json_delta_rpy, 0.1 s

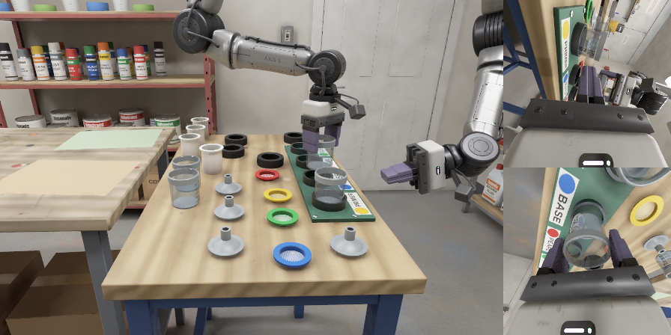R 124 -69 969, 0 0 -100, 63 -78 0, 66. L 237 54 932, 0 -97 -25, 0 -25 97, 0. Base. Camera 870 -251 1210, -93 2 -37, 2 100 0

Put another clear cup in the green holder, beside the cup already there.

{"right": {"position": {"x": 0.6, "y": -0.7, "z": -2.6}, "grip": 0.64}}
